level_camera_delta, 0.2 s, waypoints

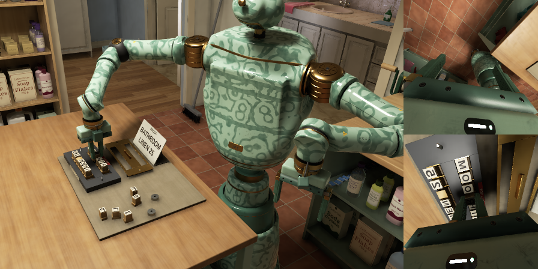R -356 736 1139, 0 100 1, 82 0 57, 20. L 281 617 741, 0 100 0, -83 0 56, 110. Base. Camera 799, 2 49 87, 100 -4 0

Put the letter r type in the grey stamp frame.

R500512501500500500489 L500500500 B500500500
